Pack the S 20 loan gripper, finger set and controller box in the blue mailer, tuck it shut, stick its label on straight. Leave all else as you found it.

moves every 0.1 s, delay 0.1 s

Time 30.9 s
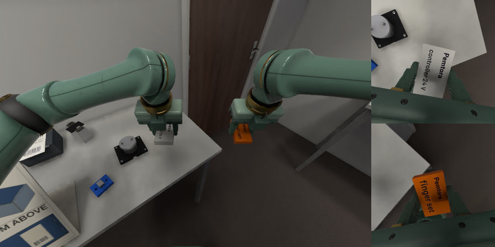C545 R544580323500598521600500500049e614527289 L485580323499598521600500501054e416546305 E500545

hold
hold
B500501500
hold
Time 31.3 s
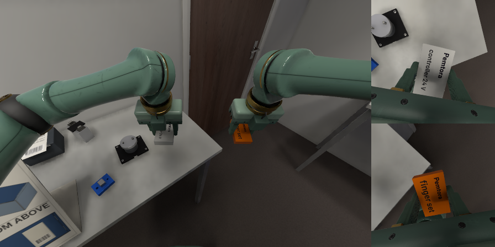C545 R544580323500598521600500500049e614527289 L485580323499598521600500501054e416546305 E500545

B499500501
B498500501
B498501501
B498502501
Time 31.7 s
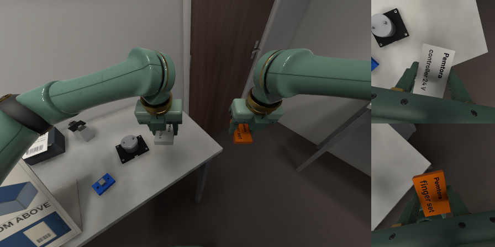C545 R544580323500598521600500500049e614527289 L485580323499598521600500501054e416546305 E500545

hold
B498501501
B497502501
B497502501
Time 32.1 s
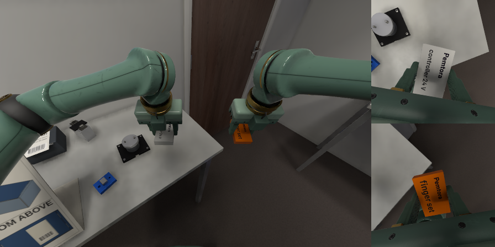C545 R544580323500598521600500500049e614527288 L485580323500598521600500501054e416546305 E500545

B497502502
B497502502
B497502502
B496503502
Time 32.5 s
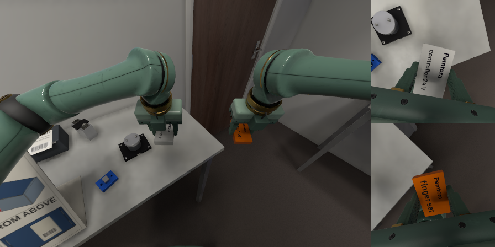C545 R544580323500598521600500500049e614527289 L485580323500598521600500501054e416546305 E500545

B496503502
B496503502
B496503503
B496503503
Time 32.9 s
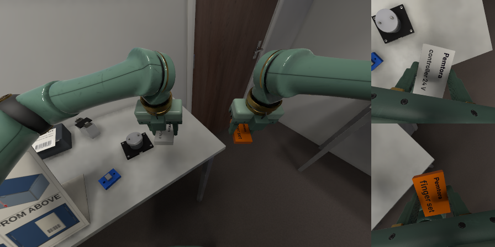C545 R544580323500598521600500500049e614527289 L485580323500598521600500501054e416546305 E500545

B496503502
B495503502
B495503503
B495503503
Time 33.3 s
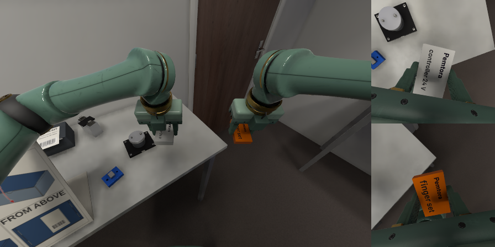C545 R544580323500598521600500500049e614527289 L485580323499598521600500501054e416546305 E500545

B495503502
B496503502
B496503503
B495503503
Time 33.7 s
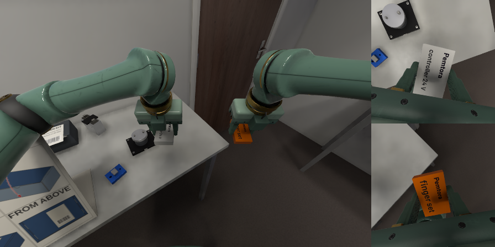C545 R544580323500598521600500500049e614527289 L485580323499598521600500501054e416546305 E500545

B495503502
B496503502
B496503502
B496503502
